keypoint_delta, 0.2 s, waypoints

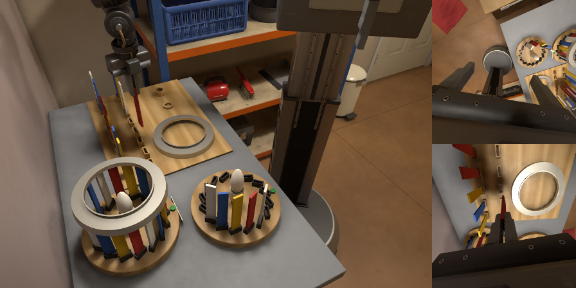R -241 517 788, 0 100 0, 81 0 58, 5. L 288 213 460, 0 100 0, -99 0 14, 110. Base. Camera 759, 0 68 73, 100 0 0

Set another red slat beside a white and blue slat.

R542499447504501502495500498 L501500500499500499499500499 B500500500
